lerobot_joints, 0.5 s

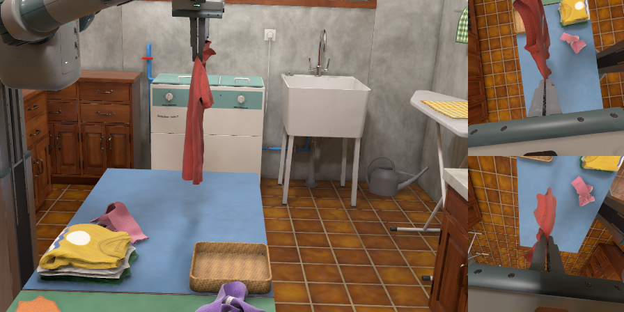R joints 109 44 -89 116 -66 79 -17, 513 -123 1296, -1 31 -95, -100 0 0, 5. L joints 144 31 -138 117 -39 48 -40, 512 111 1296, 0 -31 -95, -100 -1 0, 3. Torso joints 870. Base. Camera 616 -1609 1476, 0 96 -30, 100 1 3
{"right_j1.pos": 109.5, "right_j2.pos": 43.8, "right_j3.pos": -89.1, "right_j4.pos": 116.1, "right_j5.pos": -65.8, "right_j6.pos": 79.4, "right_j7.pos": -16.9, "right_grip.pos": 4, "left_j1.pos": 144.0, "left_j2.pos": 30.6, "left_j3.pos": -137.6, "left_j4.pos": 116.7, "left_j5.pos": -38.9, "left_j6.pos": 48.2, "left_j7.pos": -39.8, "left_grip.pos": 2, "t1.pos": 869.8, "forward.pos": 0.0, "left.pos": 0.0, "turn_left.pos": 0.0}

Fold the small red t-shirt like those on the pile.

{"right_j1.pos": 109.6, "right_j2.pos": 43.8, "right_j3.pos": -89.1, "right_j4.pos": 116.3, "right_j5.pos": -65.9, "right_j6.pos": 79.5, "right_j7.pos": -16.8, "right_grip.pos": 5, "left_j1.pos": 144.2, "left_j2.pos": 30.7, "left_j3.pos": -137.6, "left_j4.pos": 116.9, "left_j5.pos": -39.0, "left_j6.pos": 48.2, "left_j7.pos": -39.8, "left_grip.pos": 0, "t1.pos": 869.8, "forward.pos": -88.6, "left.pos": 32.4, "turn_left.pos": 0.0}
